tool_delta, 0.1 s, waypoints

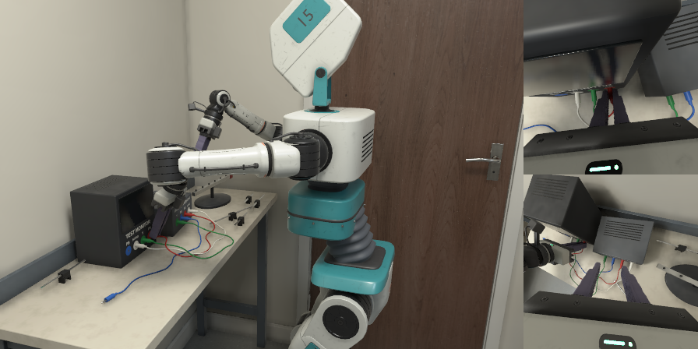R -237 339 1424, -34 89 -29, 4 32 95, 50. L -336 511 1221, -40 91 11, 27 0 96, 10. Base. Camera 561, 0 25 97, 100 -1 0

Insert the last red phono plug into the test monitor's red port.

R500500500500500500500 L498500500500500500514 B500500500
